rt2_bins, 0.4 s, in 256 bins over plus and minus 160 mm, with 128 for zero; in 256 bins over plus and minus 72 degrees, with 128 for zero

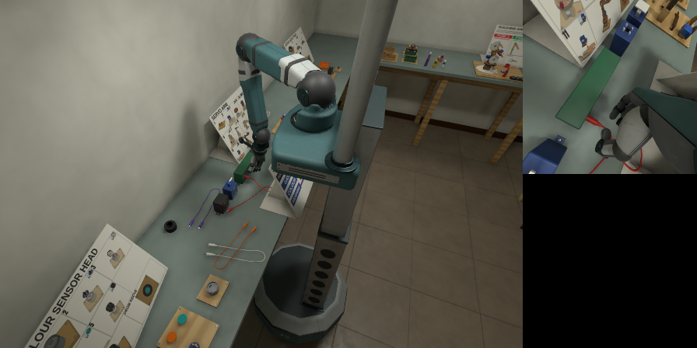R 333 -135 70, 22 53 -81, -15 -81 -57, 12, tips 18 28 107, 17 66 107, 7 43 74. Base. Camera -53 797 1043, 24 -68 -70, -94 -34 0

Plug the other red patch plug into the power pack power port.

0 127 128 129 128 128 128 223 128 128 128 128 128 128 128 128 128 128 128 128
